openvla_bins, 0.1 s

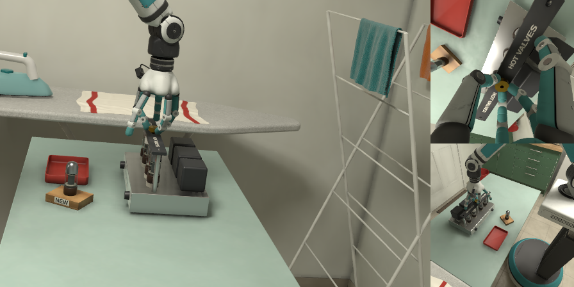R -156 -44 1580, -14 95 28, 95 21 -23, 20, tips 0 -19 146, 89 -29 145, 11 14 147, -11 15 147, -91 -29 144. Camera 603, 14 -95 -28

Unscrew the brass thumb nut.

128 128 128 134 90 117 10 128 128 128 128 128 128 128 128 128 128 128 128 128 128 128
